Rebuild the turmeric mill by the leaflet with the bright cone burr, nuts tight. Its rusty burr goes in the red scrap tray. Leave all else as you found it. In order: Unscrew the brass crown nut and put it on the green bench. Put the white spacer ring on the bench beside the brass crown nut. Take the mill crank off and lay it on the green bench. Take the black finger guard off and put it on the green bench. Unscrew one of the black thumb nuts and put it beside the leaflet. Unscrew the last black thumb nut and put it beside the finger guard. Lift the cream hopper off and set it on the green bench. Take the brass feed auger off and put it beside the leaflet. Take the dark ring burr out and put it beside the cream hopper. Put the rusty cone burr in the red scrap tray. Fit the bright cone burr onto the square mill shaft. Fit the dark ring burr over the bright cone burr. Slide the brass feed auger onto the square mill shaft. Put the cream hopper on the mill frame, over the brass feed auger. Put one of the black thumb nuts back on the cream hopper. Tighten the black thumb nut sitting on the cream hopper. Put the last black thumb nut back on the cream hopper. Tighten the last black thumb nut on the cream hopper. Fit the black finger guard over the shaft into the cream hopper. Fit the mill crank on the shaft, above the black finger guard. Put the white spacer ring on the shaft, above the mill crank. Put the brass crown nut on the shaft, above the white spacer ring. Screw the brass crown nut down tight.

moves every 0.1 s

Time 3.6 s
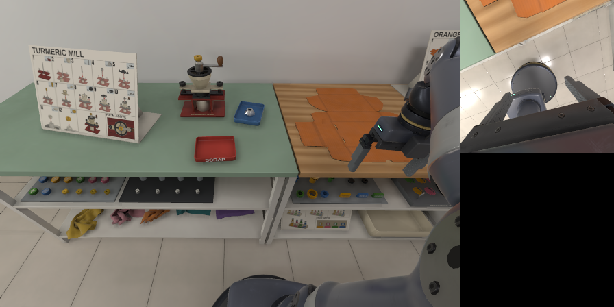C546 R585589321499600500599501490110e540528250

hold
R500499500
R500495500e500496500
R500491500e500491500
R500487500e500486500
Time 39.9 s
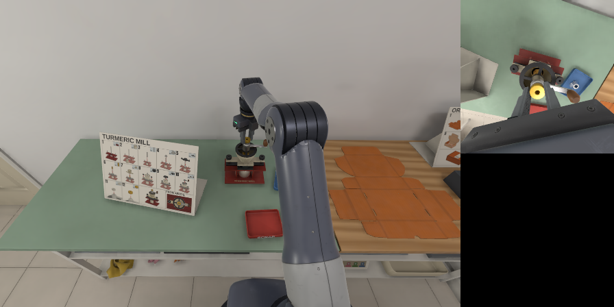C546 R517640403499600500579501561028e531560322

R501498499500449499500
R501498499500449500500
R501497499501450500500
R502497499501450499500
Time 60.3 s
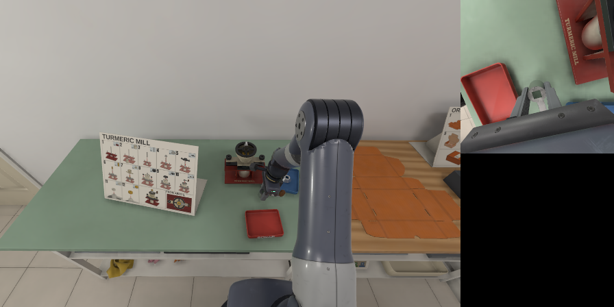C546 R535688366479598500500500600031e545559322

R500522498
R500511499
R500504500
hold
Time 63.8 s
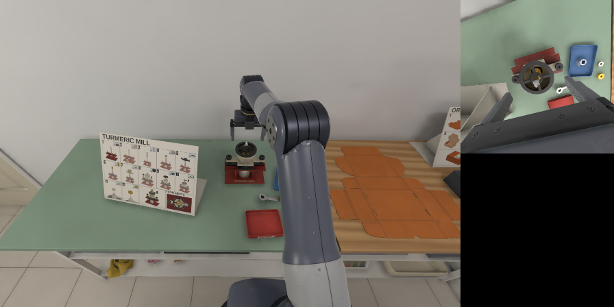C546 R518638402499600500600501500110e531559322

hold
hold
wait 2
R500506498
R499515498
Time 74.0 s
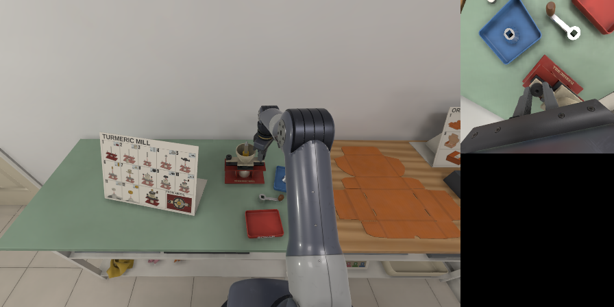C546 R536666403499600500445500417024e539568329

R501499499500441500500
R501499499500442500500
R501499500501441500500
R501499500501441500500
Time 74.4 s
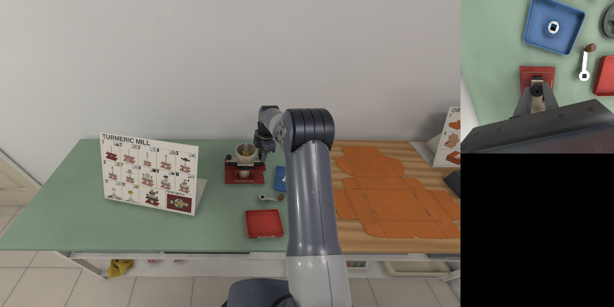C546 R536666403499600500542500409024e539568329

R501499500501442499500
R501499500501441499500
R501499500501442500500
R501499500501441500500
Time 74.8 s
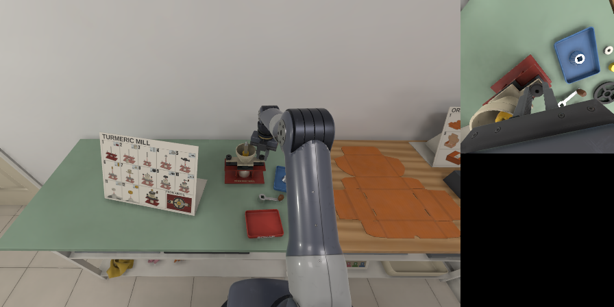C546 R536666402499600500597501474024e539568329

R501499501501441500500
R500499501501441500500
R500499501501442500500
R500499501501441500500
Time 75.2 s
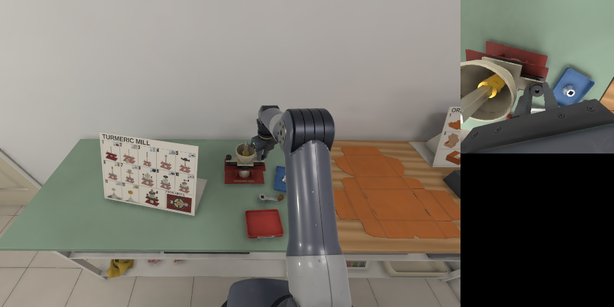C546 R536666402499600499581501559024e539568329

R500499500501441500500
R500499500501441500500
R499499500501443500500
R499499500501442500500
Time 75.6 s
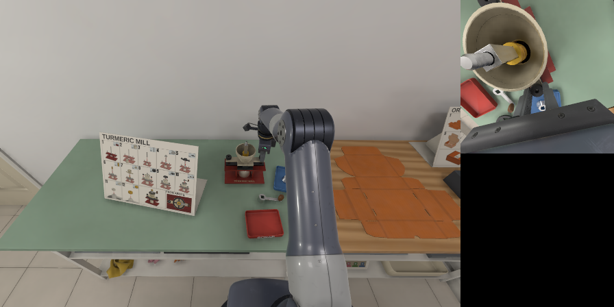C546 R536666403500600499505501600024e539568329

R499499500501441500500
R499499500501442501500
R499499499501442501500
R499499499501442501500
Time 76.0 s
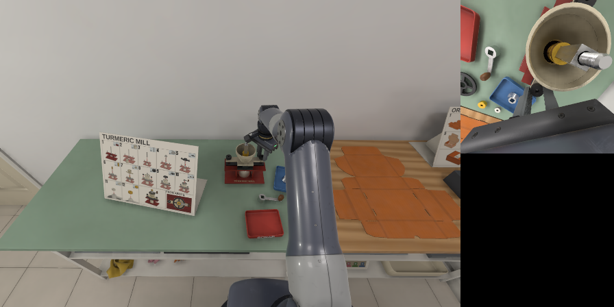C546 R536666403500600499425500567024e539568329

R500499499501445501500
R500499499501466501500
R500499499501488501500
hold
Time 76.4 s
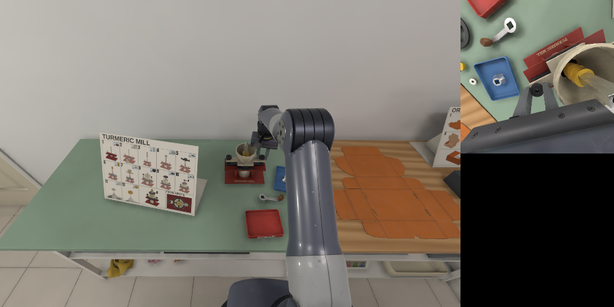C546 R536666403500600500402500520024e539568329

hold
R500499499500500501510
R500499499500500501506
hold
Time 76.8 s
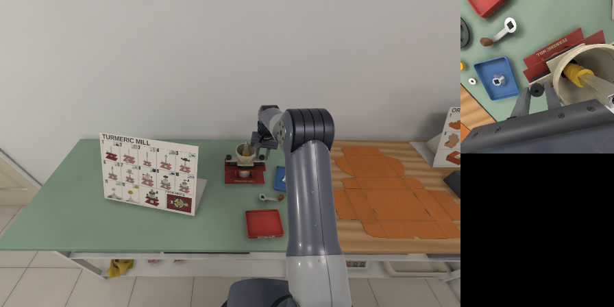C546 R536666403499600500402499519030e539568329

hold
R501499499500504500500
R501499499500525500500
R501499499500547500500
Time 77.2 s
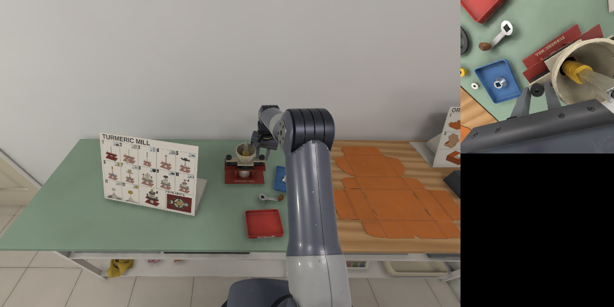C546 R536666403499600500407499536030e540568329

R500499499500556500500
R500499499500559500500
R501499499500558500500
R501499499500558500500
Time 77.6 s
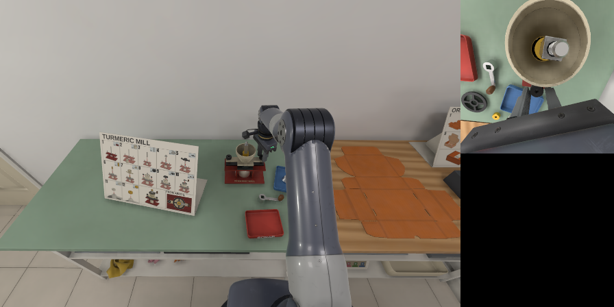C546 R536666403499600500467500595030e539568329

R501499499500558501500
R500499499500557501500
R500499499500558500500
R500499499500558500500
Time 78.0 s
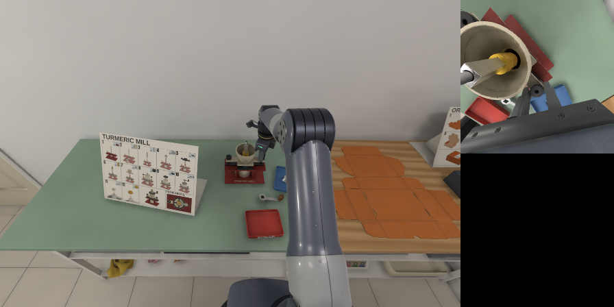C546 R536666403499600500553500585030e539567329

R501499499500558500500
R501499499500558501500
R500500499500558501500
R500499499500559501500
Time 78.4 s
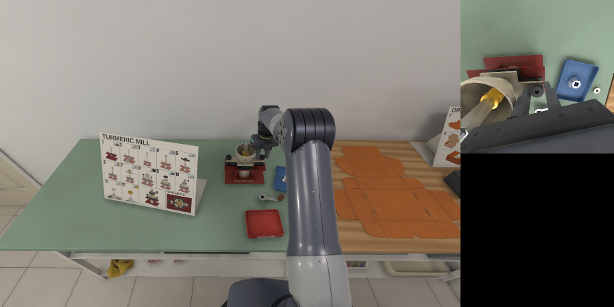C546 R536666403499600501599501512030e539567329

R501499499500559500500
R501499499500558500500
R500499499500559501500
R500499499500559501500
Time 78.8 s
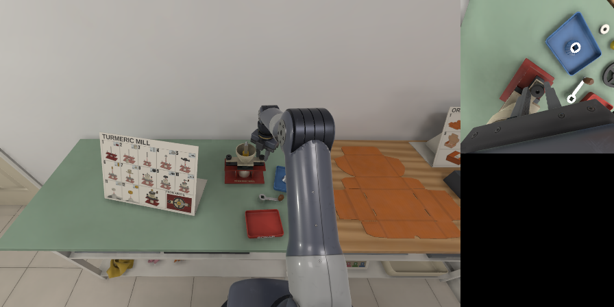C546 R536666403499600500572501430030e539567328

R501499499500558500500
R501499499500558500500
R500499499500558501500
R500499499500558501500
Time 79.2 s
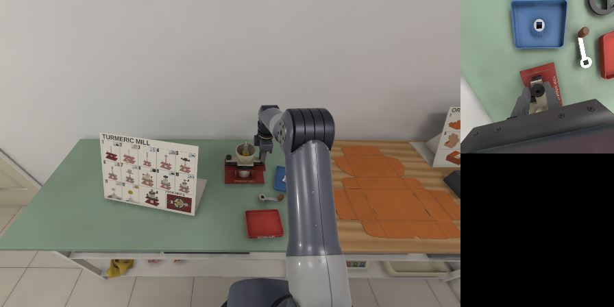C546 R536666403499600500491500400030e539567329

R501500499500558500500
R501500499500559500500
R500499499500558501500
R500499499500555501480
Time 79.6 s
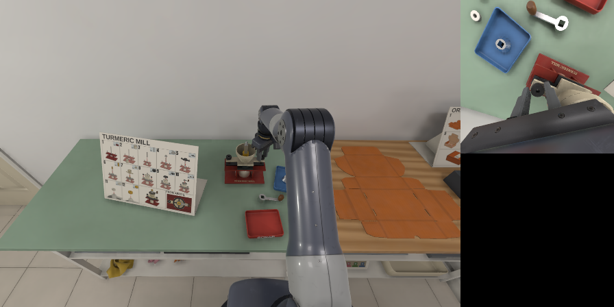C546 R536666403499600500417499444030e540568329

R500499499500534500500
R500499499
hold
R500499499500496500500
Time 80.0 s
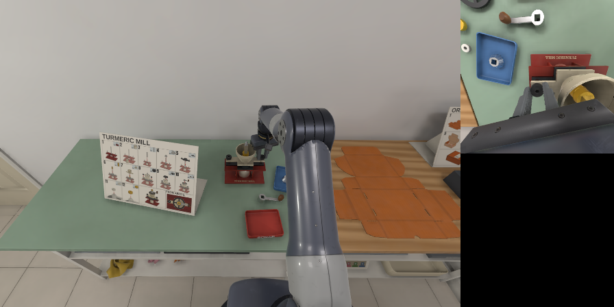C546 R536666403499600500404499472024e540568329

R500499499500475500500
R500499499501453499500
R501499499501444500500
R501499499501441500500
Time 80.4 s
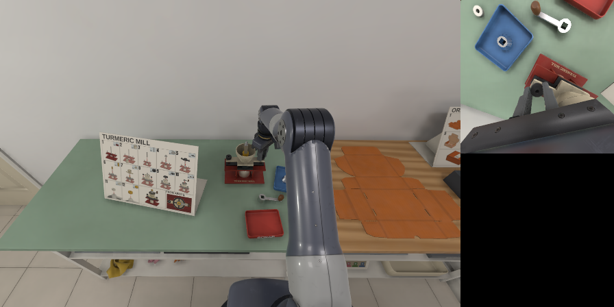C546 R536666403499600500437499423024e539568329

R501499499501442500500
R501499499501442500500
R501499500501441500500
R501499500501441500500
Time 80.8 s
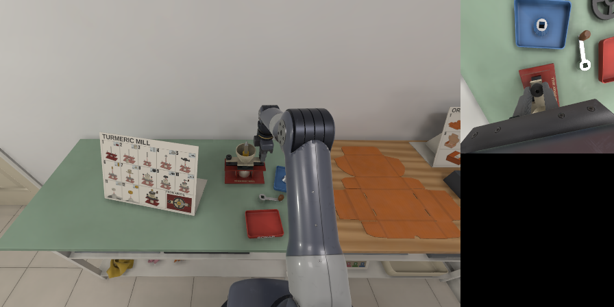C546 R536666403499600499520500402024e540568329

R501499500501441500500
R501499500501442500500
R501499500501442500500
R500499500501441500500
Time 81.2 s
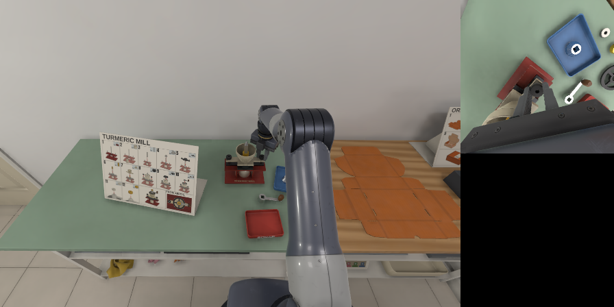C546 R536666403499600499589500454024e539568329

R500499500501441500500
R500499500501442500500
R500499500501442500500
R500499500501441500500
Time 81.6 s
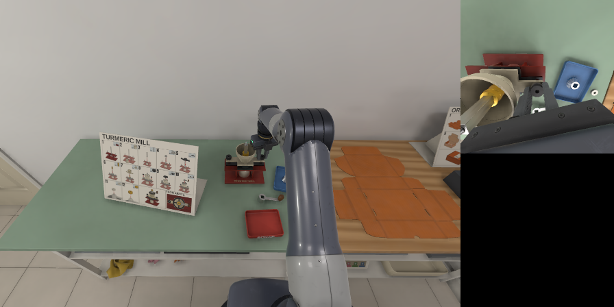C546 R536666403500600499592500540024e539568329

R500499500501442501500
R500499500501441501500
R500499500501440500500
R500499500501442500500
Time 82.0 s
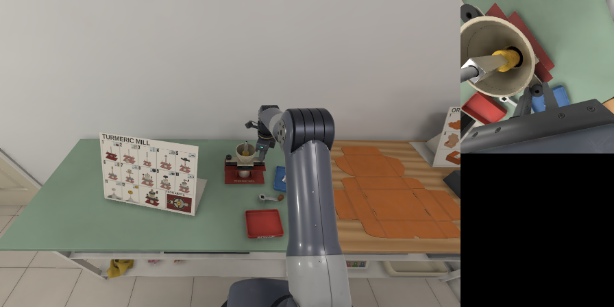C546 R536666403499600500526500596024e539568329

R500499500501442500500
R500499500501442500500
R500499500501441500500
R500499499501440500500
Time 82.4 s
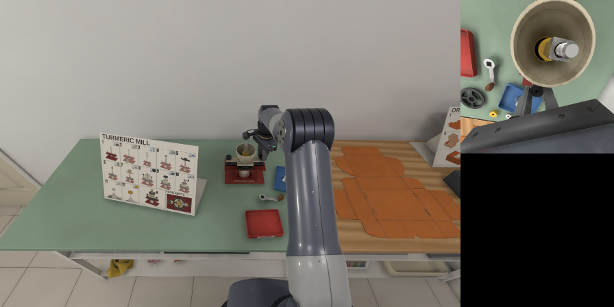C546 R536666403500600500442500581024e539568329

R500499499501441500500
R500499499501446500500
R500499499501467500500
R500499499500488500500
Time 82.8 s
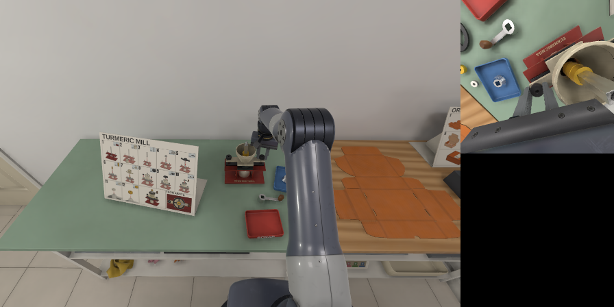C546 R536666403499600500402499522024e539567328

hold
hold
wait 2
R500499499500500500510
R500499499500500501506
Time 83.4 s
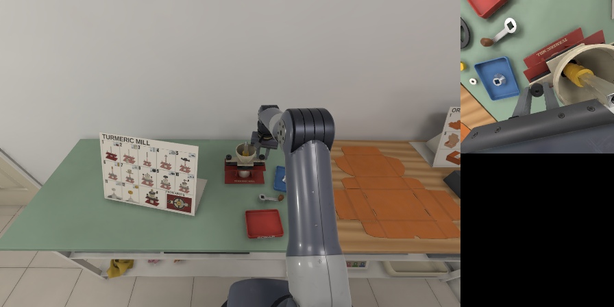C546 R536666403500600500402500520030e539567329

hold
hold
R501499499500513500500
R501499499500537500500
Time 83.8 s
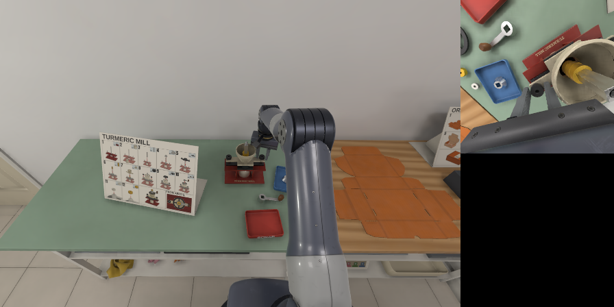C546 R536666403499600500406499534030e540567329

R501499499500553500500
R501499499500559500500
R501499499500558500500
R501499499500559500500
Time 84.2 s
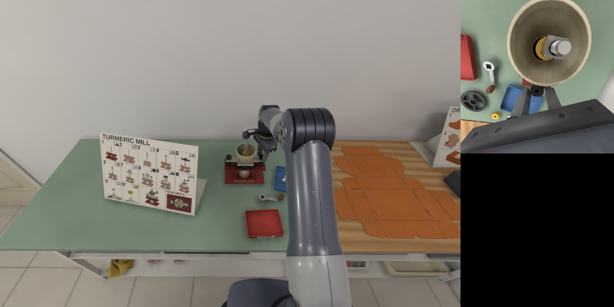C546 R536666403499600500466499594030e540567328

R500499499500559500500
R500499499500559500500
R500499499500558501500
R501500499500558501500
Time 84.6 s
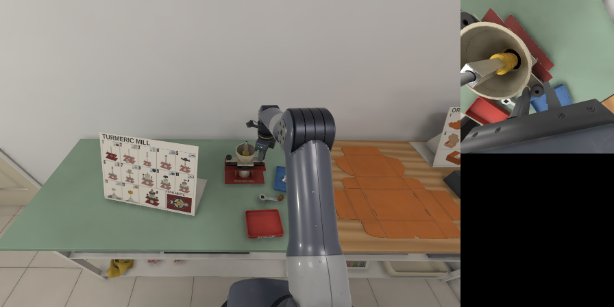C546 R536666403499600501553500585030e539567328

R501499499500558501500
R501499499500558500500
R501499499499558500500
R500499499500559501500
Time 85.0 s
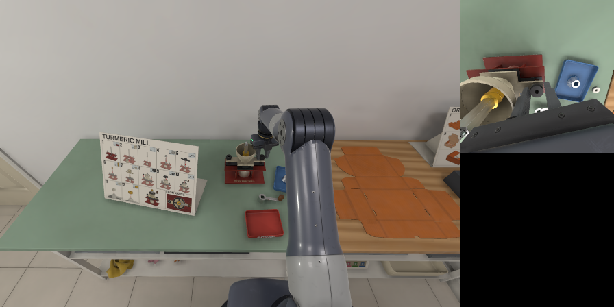C546 R536666403499600500599501513030e539567328

R500499499500559501500
R500499498500559501500
R501500499500559500500
R500499500500558500500
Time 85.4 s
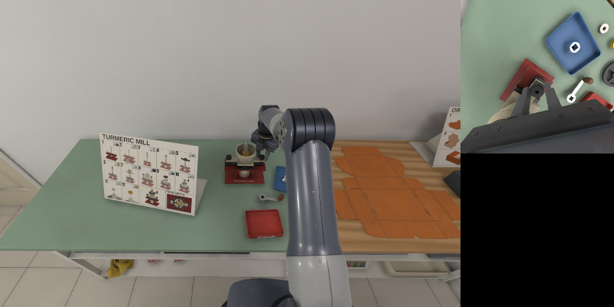C546 R536666403500600500572501430030e540567328

R500499499500558501500
R501499498500558501500
R501499499500559500500
R500499499500559500500
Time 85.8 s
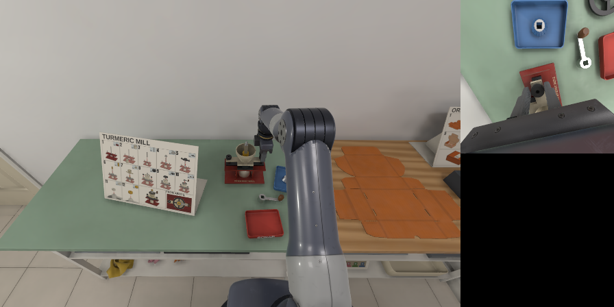C546 R536666403499600500492500400030e539567328

R500499499500559501500
R501499499500559501500
R501499499500558500500
R500500499500558500500
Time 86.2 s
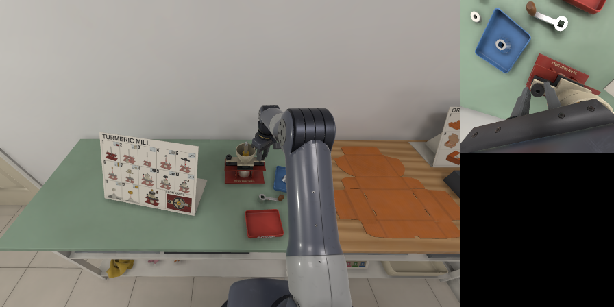C546 R536666403499600500417500444030e540567328

R499499499500544500480
R500499499500522500500
hold
hold
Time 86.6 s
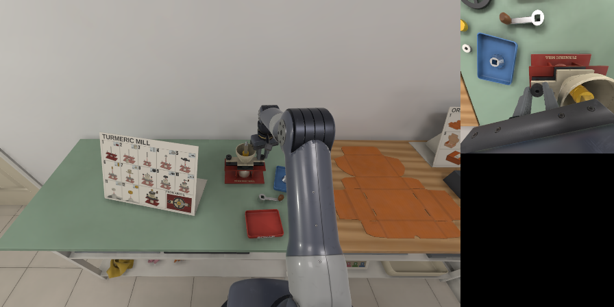C546 R536666403499600500404499472024e539567328

R500499500500486500500
R500499500500463500500
R500499500500447500500
R500499500500442500500
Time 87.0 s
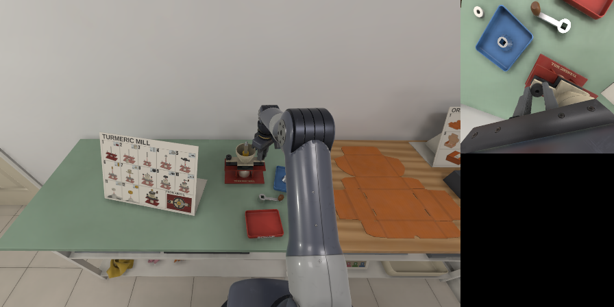C546 R536666403499600500435500424024e539567329

R500499500500442500500
R500499500500440500500
R500499500501441500500
R500499500501441500500
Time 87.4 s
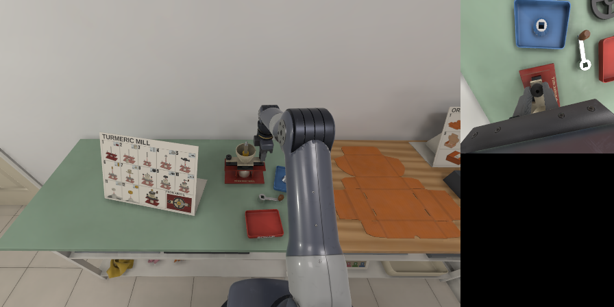C546 R536666403499600500519500402024e539567329

R500499500501440500500
R500499500501441500500
R500499500501442500500
R500499500501442500500
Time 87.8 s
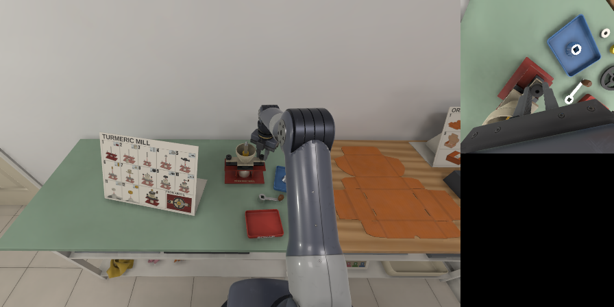C546 R536666403499600500589501453024e539568329

R500499500501441500500
R500499500501441500500
R500499500501441500500
R500499500501441500500
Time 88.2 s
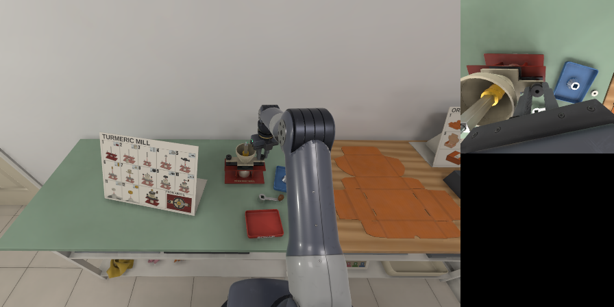C546 R536666403499600500592501540024e539568329

R500499500501442500500
R500499500501441500500
R500499500501442500500
R500499500501441500500
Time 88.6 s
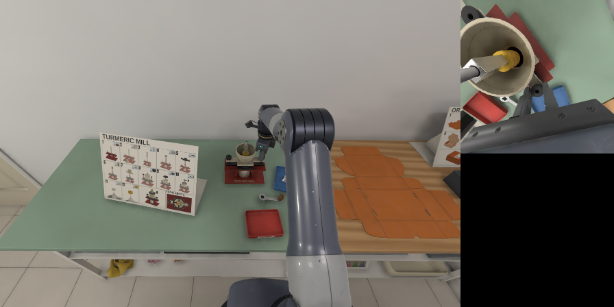C546 R536666403499600499526501596024e539568329

R500499500502441500500
R500499500502442500500
R500499500501442500500
R500499500501441500500
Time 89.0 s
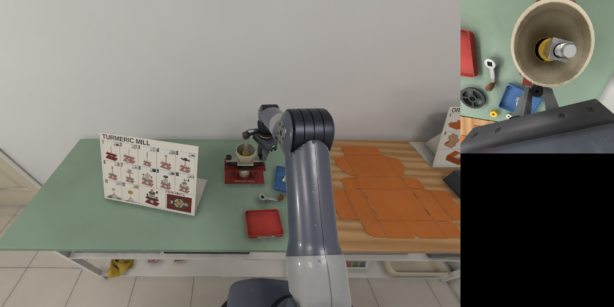C546 R536666403499600499441500581024e539568329

R500499500502441500500
R500499500501442500500
R500499500501455500500
R500499500501478501500
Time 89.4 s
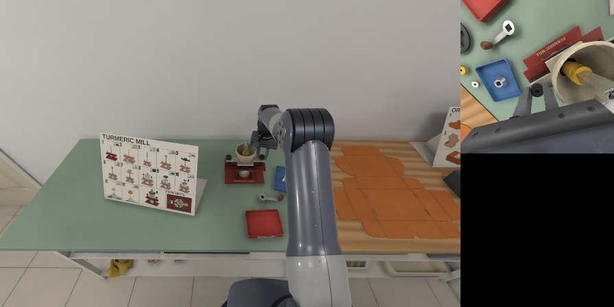C546 R536666403500600500402500522024e539568329

hold
hold
R500499500501500501510
R500499500501500501506
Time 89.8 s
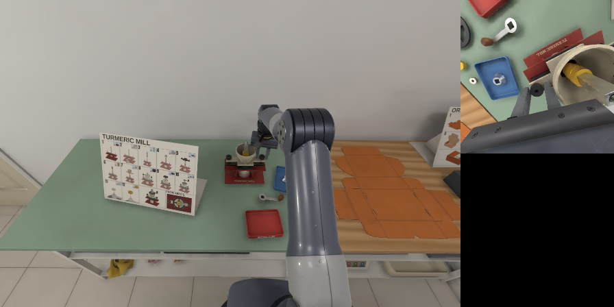C546 R536665403499600500402499519031e539568329

hold
hold
R501499498500505500500
R501499498500525500500
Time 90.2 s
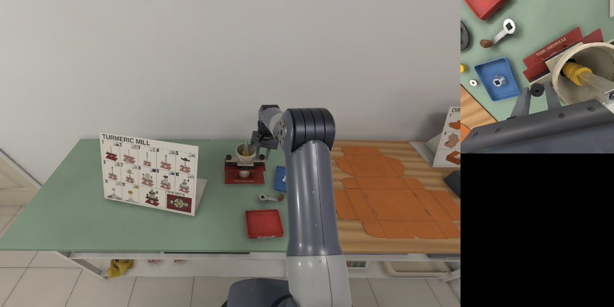C546 R536666403499600500404499527030e539567328

R501499499500547500500
R500499500500557500500
R500500499500558500500
R501499498500558500500
